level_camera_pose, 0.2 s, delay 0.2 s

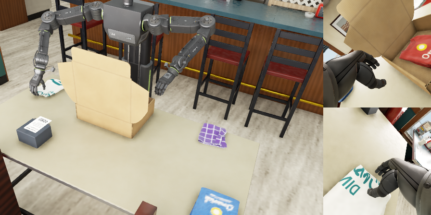R -667 1005 1501, 7 98 16, -40 18 -90, 48, tips 12 9 104, 17 70 106, 4 70 105, -10 70 103, -23 72 92. L 67 829 1323, -16 97 -20, 61 26 75, 40, tips 13 -13 104, 17 -66 106, 4 -66 105, -11 -66 102, -23 -68 92. Base. Camera 1031, 5 58 82, 100 -9 0
R333751625507598516460518410048t500500500i500500500m500500500r500500500l500500500 L517707581484597480561526575040t500500500i500500500m500500500r500500500l500500500 B500500500

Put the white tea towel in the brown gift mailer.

R333753625507598516460518410048 Lm500500499
